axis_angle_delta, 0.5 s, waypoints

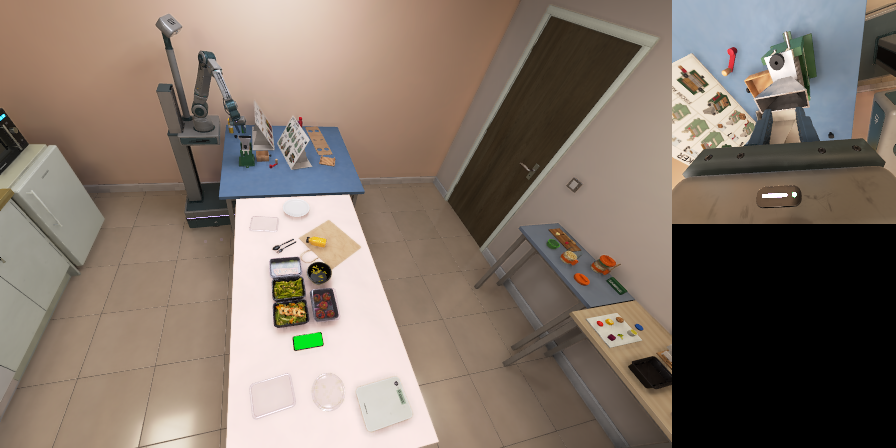R 354 -250 285, 22 17 -96, -95 25 -18, 33. Base. Camera 398 -2323 1430, 27 64 -72, 96 -26 13

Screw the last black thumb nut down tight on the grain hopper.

position: -0.8 1.7 0.1; rotation: -0.21 -0.15 0.97 33.7
base: 0.0 0.0 0.0
